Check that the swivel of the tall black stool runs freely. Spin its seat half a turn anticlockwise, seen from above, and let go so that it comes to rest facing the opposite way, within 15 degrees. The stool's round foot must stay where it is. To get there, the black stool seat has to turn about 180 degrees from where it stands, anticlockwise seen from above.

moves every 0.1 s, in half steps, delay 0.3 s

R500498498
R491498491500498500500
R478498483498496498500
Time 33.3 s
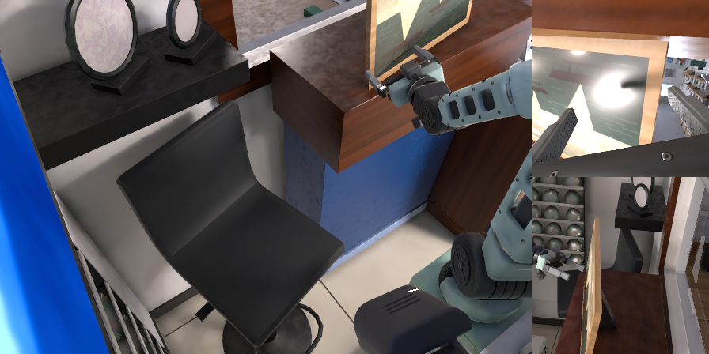C551 R565641454477515596410533473110e591573337

R454498468497492494500
R430500455495486491500
R408504443494480487500
R389508438494474483500
R379516435495472478500
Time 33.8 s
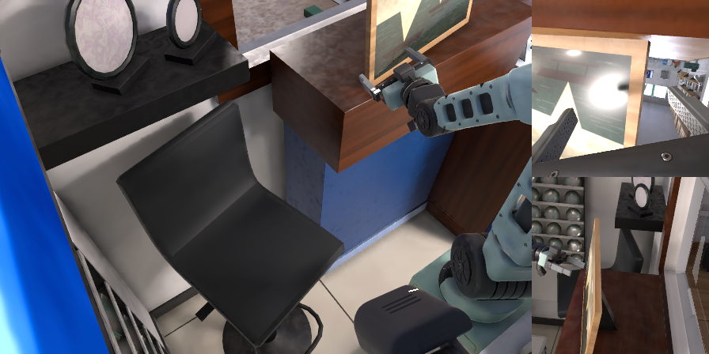C551 R556641448472518594413536467110e591574332

R375522437497470476500
R371528440499468474500
R374532445501466474500
R372536448502464471500
R373540450502462471500
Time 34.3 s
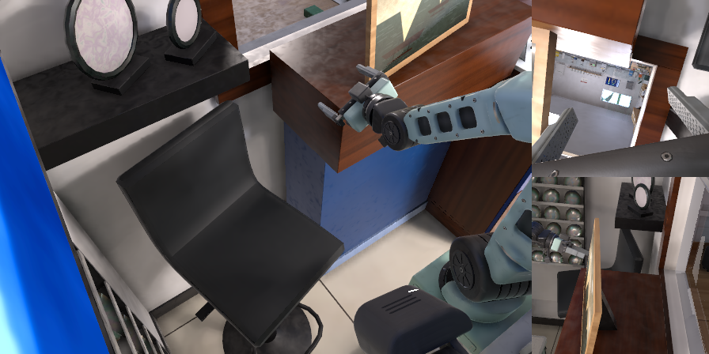C551 R530645435456527586428547449110e590574329

R373544454506460471500
R373546456508458469500
R374548460510458468500e460522600
R374548462512454468500e452528597
R374550464516450466500e441534590
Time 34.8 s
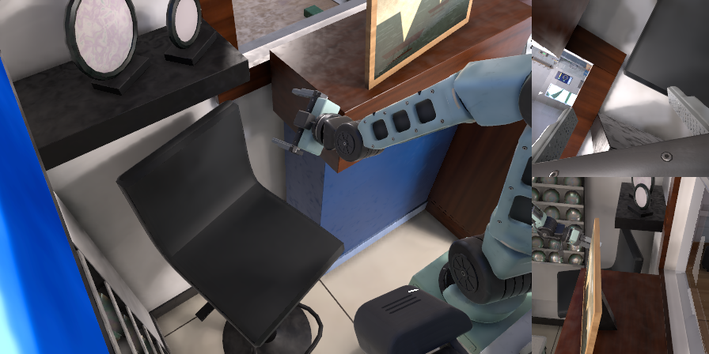C551 R494657422438540568467565432110e583575349

R374550464520446465500e429538574
R381546469522444467500
R390540472524442469500
R410530477523448473500
R435520482520460479500
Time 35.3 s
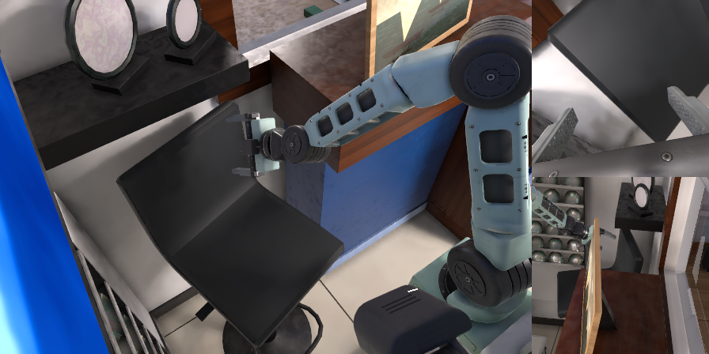C551 R463669413427552545517577438110e568583369

R467508492513476488500
R487500496
hold
R500498498500500500500
hold
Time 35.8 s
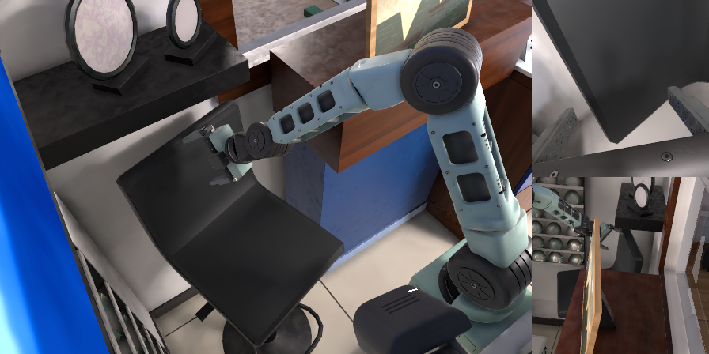C551 R448674410425559530545579458110e558589373

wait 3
R502496498
hold
hold
R502498498
hold
hold
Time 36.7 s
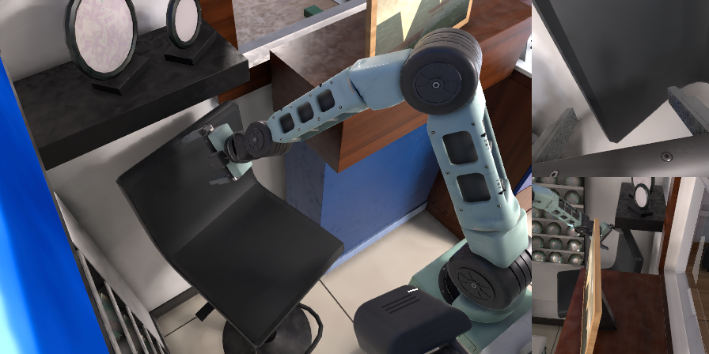C551 R448674410425559530545579458110e558589373

R480500503
R459502507500500498500
R439510510499502494500
R431514511497504492500
R427526511497506490500
R431532513497506490500
R445532511498506488500
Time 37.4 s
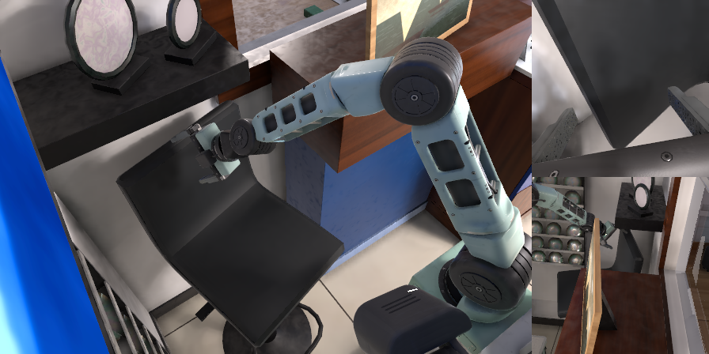C551 R439675412427561530547577457110e551591370

R459528509499506490500
R471518494499504494500
R479510478
R478504452501492496500
R473502431505482493500
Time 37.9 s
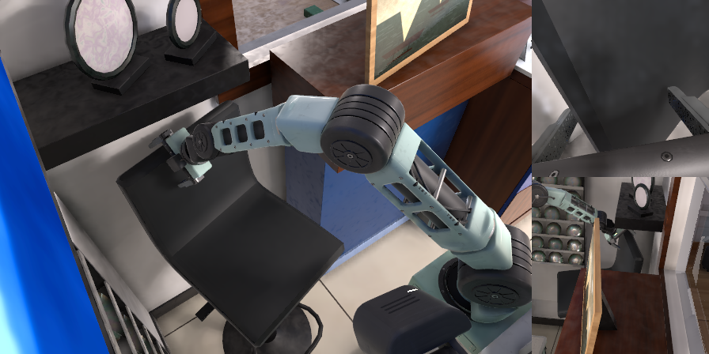C551 R425683415434568532551572453110e529602358

R474502405507470489500
R481502385508462487500
R493504370508456485500
R508504370510454483500
R524504374510452483500
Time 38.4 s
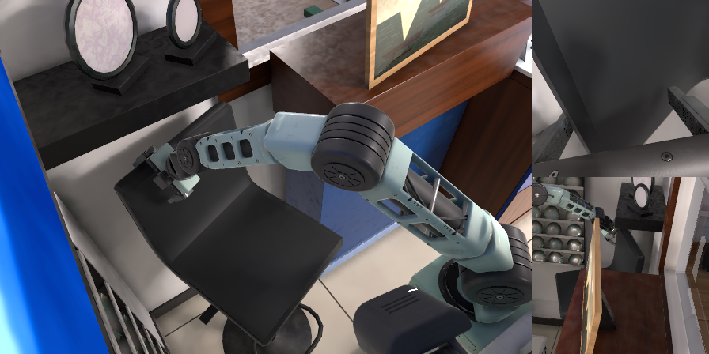C551 R418684397434571523563570465110e525604349

R536504374510450483500
R552504383512450484500
R562504387512450486500
R575502396511450489500
R583502407511448491500
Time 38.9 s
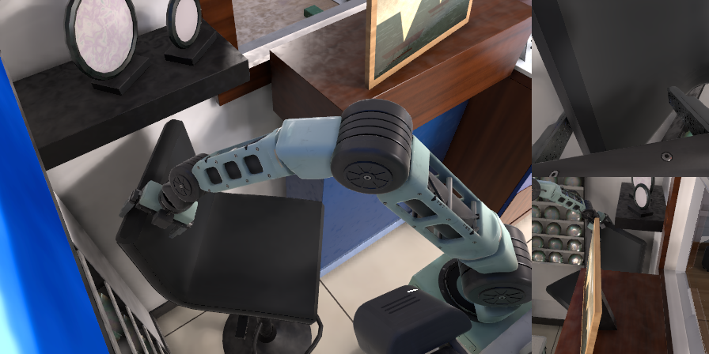C551 R422684369437578505578563497110e530598345

R592502418511448493500
R600502427509448495500
R609502436508446497500
R612500447506444497500
R618500461506444497500
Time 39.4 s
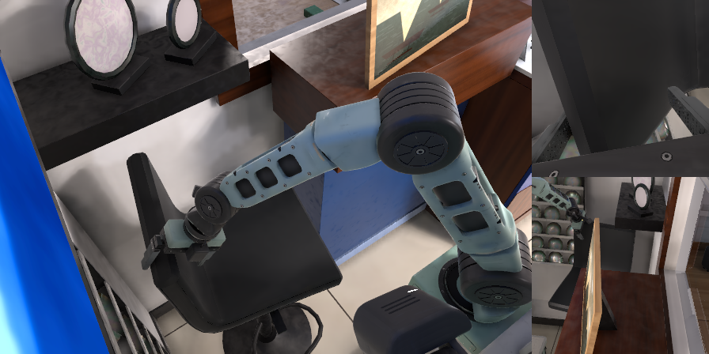C551 R442684345445582487574556537110e543589346

R621500472506444497500
R625500486504444498500
R623500498503442496500
R621500513503444496500
R622500525504444498500
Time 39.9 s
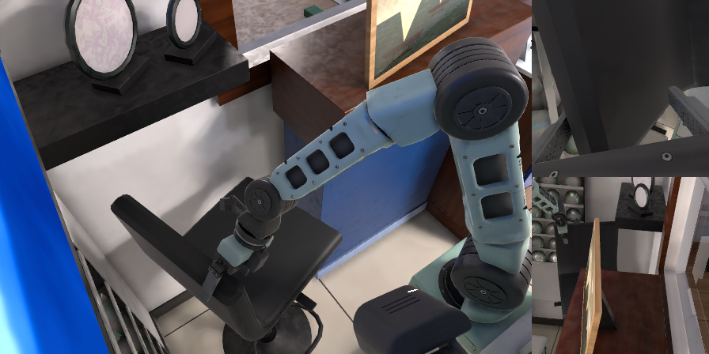C551 R471684334456584467549553570110e560581353

R616500540504446499500
R611500550504446501500
R603500564505448505500
R594500573505450509500
R585500584508454515500
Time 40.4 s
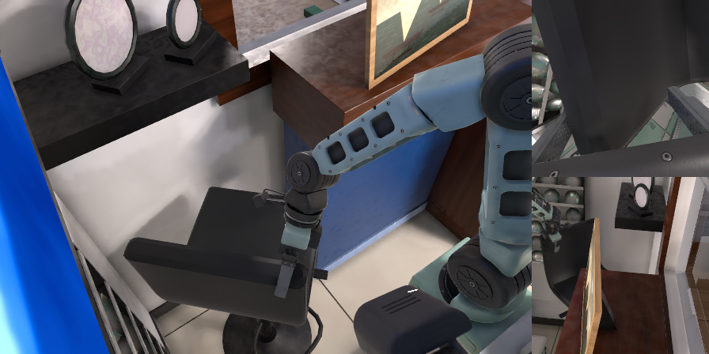C551 R501684340477585453510550586110e575577352

R576500593509456521500
R563498599511458527500
R552498604512458531500
R537498604514460532500
R527498599514462532500
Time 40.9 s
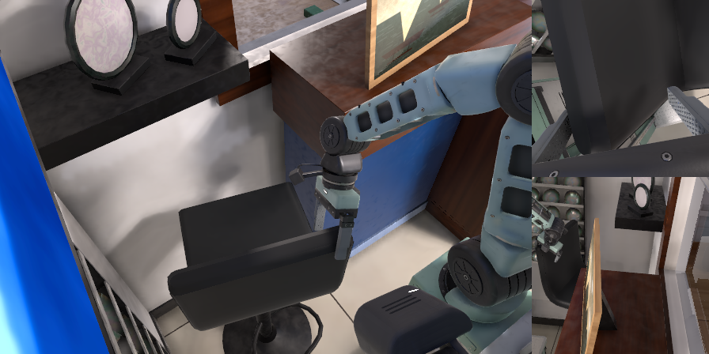C551 R523683359486585449468545584110e582576352

R515498585514468528500
R506498566511474523500
R502498548510480517500
R500500532508488513500
R498500516505494507500
